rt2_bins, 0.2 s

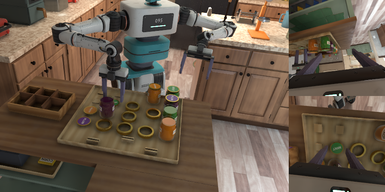R 386 -376 946, 0 0 -100, 68 73 0, 76. L 477 36 1049, 60 -64 -47, 73 68 0, 128. Base. Camera 1337 -789 1636, -71 44 -54, 48 87 8

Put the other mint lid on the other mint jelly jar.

0 128 128 119 127 127 128 104 128 128 128 128 128 128 0 128 128 128
